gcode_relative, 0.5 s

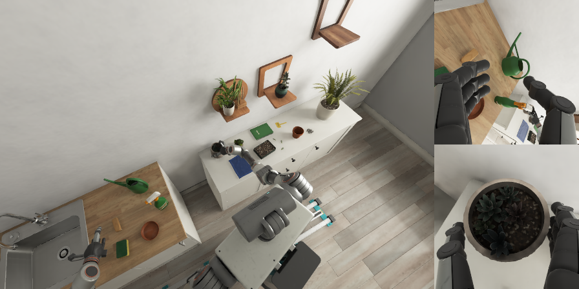R 723 -359 69, 70 11 -71, 16 -99 0, 126, tips 0 -75 145, 23 74 147, 0 74 147, -23 74 147. L 613 554 481, 78 -26 -57, 30 -65 70, 52, tips 0 36 145, 23 -34 146, 0 -34 146, -23 -34 146. Base. Camera 62 161 1543, 41 -32 -85, -69 -72 -6

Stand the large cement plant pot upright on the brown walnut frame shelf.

T1 G91 G1 X5.5 Y1.1 Z-5.9 A0.1 B0.0 C0.2 S126.1
T1 M100 (thumb) 0.0 2.0 0.0
T1 M100 (index) 0.0 -2.0 0.0
T1 M100 (middle) 0.0 -2.0 0.0
T1 M100 (ring) 0.0 -2.0 0.0
T2 G91 G1 X0.0 Y0.0 Z0.0 A0.0 B0.0 C0.0 S53.3
